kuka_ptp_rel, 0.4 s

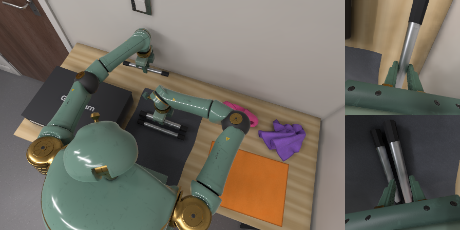R joints 109 13 -104 102 -114 91 -29, 450 -6 863, 0 0 -100, 100 0 0, 32. L joints 92 15 -66 49 109 -120 -14, 668 172 879, 1 -1 -100, 100 7 1, 21. Torso joints 230. Base. Camera 61 -181 1838, 39 13 -91, 36 -93 2

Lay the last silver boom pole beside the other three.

R: PTP_REL {A1 4.46, A2 4.17, A3 1.51, A4 1.60, A5 3.30, A6 2.90, A7 -4.48}
L: PTP_REL {A1 3.16, A2 4.02, A3 -2.22, A4 15.39, A5 11.89, A6 -8.47, A7 15.86}
L: GRIP(11.4)
